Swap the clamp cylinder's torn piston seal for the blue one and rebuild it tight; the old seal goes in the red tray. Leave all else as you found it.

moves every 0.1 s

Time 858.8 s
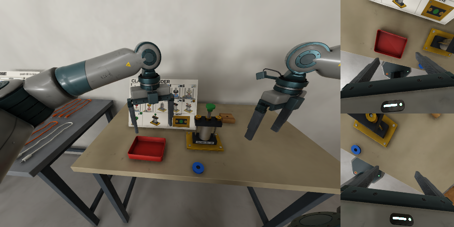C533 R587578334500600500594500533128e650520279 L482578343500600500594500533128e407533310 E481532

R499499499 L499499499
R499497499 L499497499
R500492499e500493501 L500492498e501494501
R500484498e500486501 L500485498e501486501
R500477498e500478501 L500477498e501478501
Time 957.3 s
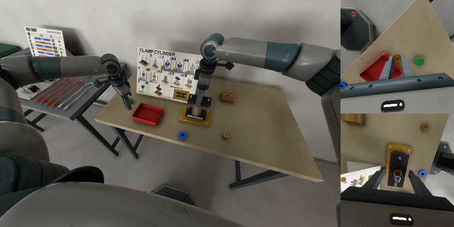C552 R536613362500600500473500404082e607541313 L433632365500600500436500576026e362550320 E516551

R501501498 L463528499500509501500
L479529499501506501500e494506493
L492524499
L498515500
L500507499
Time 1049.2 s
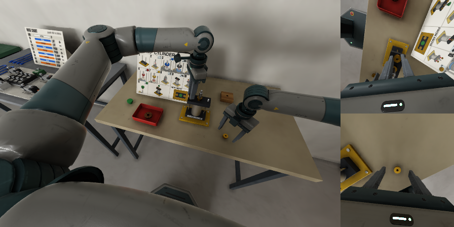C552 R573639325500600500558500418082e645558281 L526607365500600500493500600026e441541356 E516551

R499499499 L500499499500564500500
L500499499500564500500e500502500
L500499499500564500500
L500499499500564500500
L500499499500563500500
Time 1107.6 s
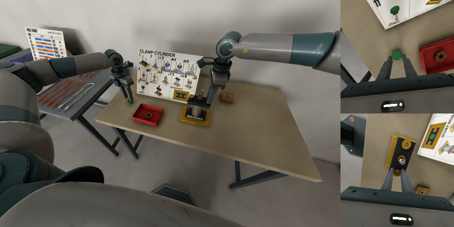C552 R548609358499600500513500599024e616530307 L429636389500600499588499453036e370558328 E516551

hold
R501499498500500500515 L501499499501500500525
R501499498500500500512
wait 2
R500499499
hold
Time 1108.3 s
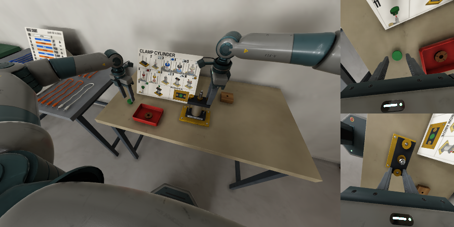C552 R548609358499600500513500599036e616530307 L429636389501600500588500453061e370558328 E516551

R500499499500497500500 L500500498
R501500498500478500500 L501508499
R501500498500457500500 L502517499
R501500499500443500500 L502523499
R501499499501438500500 L501522499
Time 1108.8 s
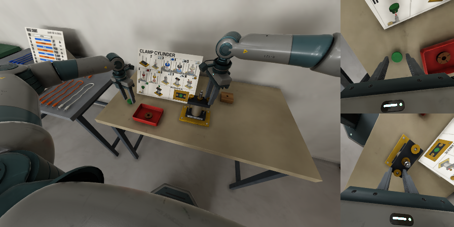C552 R548610358500600499472500596036e616532307 L429641389500600500588500453061e371560328 E516551

R501499499501437500500 L501514499
R501499498500436500500 L501506499500500500500
R501499498500436500500e499506502
R501499499500436500500
R500499499500437500500
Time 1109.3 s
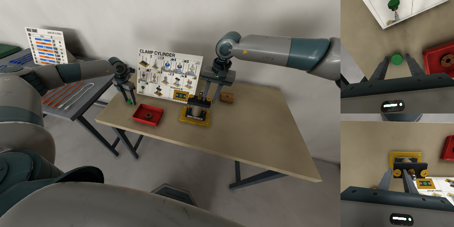C552 R548610358500600499405500530036e616535307 L429646389500600500588499453061e371561328 E516551

R500499499500437500500
R500499499500437500500
R501499498500436500500
R501499498500436500500e499504501
R501499498500436500500
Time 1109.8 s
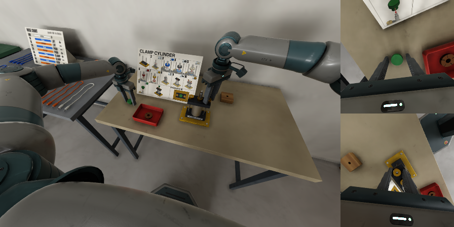C552 R548610358500600499422500437036e616538308 L429646389500600500588499453061e371561328 E516551

R501499499500437500500
R500499499500437500500
R501500499500437500500
R501500499500436500500
R501499499500436500500
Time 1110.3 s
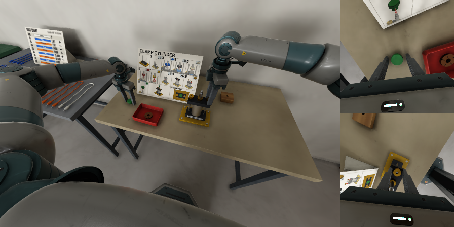C552 R548610358501600500509500400036e617540308 L429645389500600500588499453061e371561328 E516551

R500499498500436500500e499503501
R501499498500437500500
R501499498500437500500
R501499499500437500500
R501500499500436500500
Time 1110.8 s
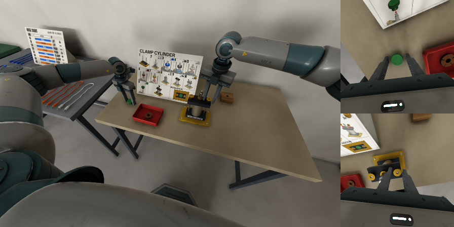C552 R548609358500600500588500452036e617542308 L429645389500600500588499453061e371561328 E516551

R501499499500436500500
R500499499500436500500
R500499498500437499500e497500502
R500499498500440499500
R501499498500458500500
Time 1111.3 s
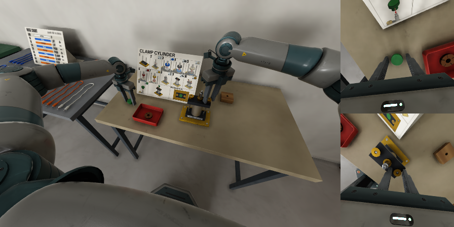C552 R548609358500600500589500545036e617543308 L429645389500600500588499453061e371561328 E516551

R501499499500479500500
hold
hold
hold
R500499498500500500464
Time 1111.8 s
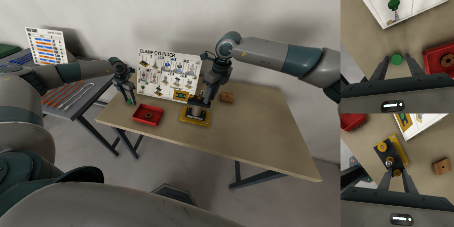C552 R548609358500600500579500561036e617543308 L429645389500600500588499453061e371561328 E516551

hold
hold
hold
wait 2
R500499498500512500500
R500499498500533500500
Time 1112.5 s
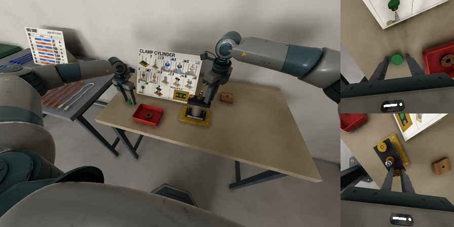C552 R548609358500600500581500559024e617543308 L429645389500600500588499453061e371561328 E516551

R500499498500551500500
R500499498500561501500
R500499498500563500500
R500499498501564500500
R500499498501564500500e498496501
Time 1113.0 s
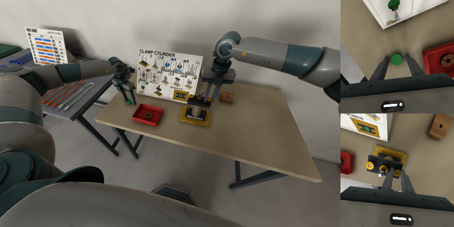C552 R548609358500600500599500486024e617543308 L429645389500600500588499453061e371561328 E516551

R500499498501564500500
R500499498500564501500
R500499498501564501500
R500499498501565500500
R500499498501564500500e499495500
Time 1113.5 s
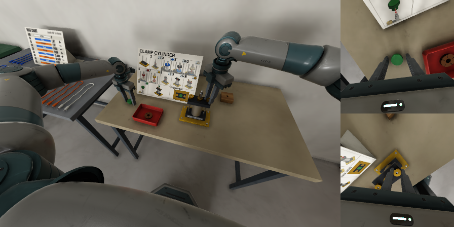C552 R548610358501600500534499406024e617541308 L429646389500600500588499453061e371561328 E516551

R500499498501564500500
R500499498501564500500
R500499498501564500500
R500499499501564500500
R500499499501564500500e499495500
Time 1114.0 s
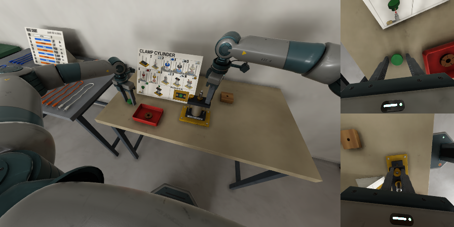C552 R548610358500600499449500414024e616539307 L429645389500600500588499453061e371561328 E516551

R500499499501564500500
R500499499501564500500
R500499499501564500500
R500499499501564500500
R500499499501564500500e498493500
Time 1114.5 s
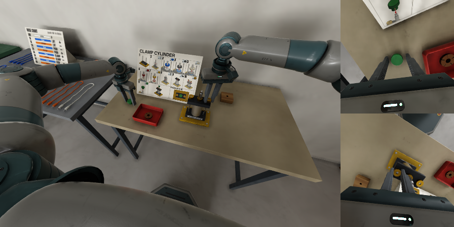C552 R548610358500600499400500504024e616537307 L429646389500600500588499453061e371561328 E516551

R500499499501564500500
R500499499500564500500
R500499499500553500500
R500499499500533500500
hold
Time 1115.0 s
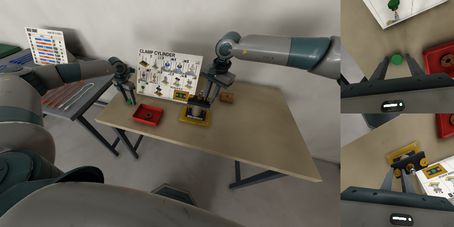C552 R548610358500600500435500576026e616534307 L429645389500600500588499453061e371561328 E516551

hold
hold
R501499499500516500500
R501499499500528500500
R501499499500527500500
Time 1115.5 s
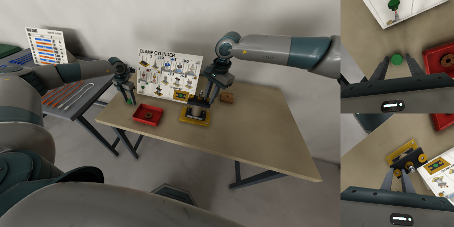C552 R548610358500600500445500583026e616533307 L429645389500600500588499453061e371561328 E516551

hold
hold
hold
hold
R500499499501515500500
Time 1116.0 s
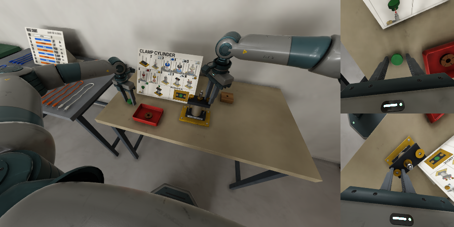C552 R548610358500600500461500592026e616533307 L429645389500600500588499453061e371561328 E516551

R500499499501527500500
R500499499500526500500
hold
hold
hold
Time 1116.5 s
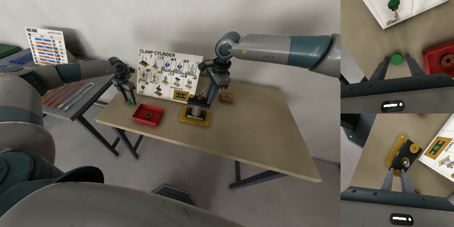C552 R548610358500600500486500599024e616532307 L429645389500600500588499453061e371561328 E516551

hold
R501499499501515500500e499496500
R501499499501527500500
R501499499500527500500
hold
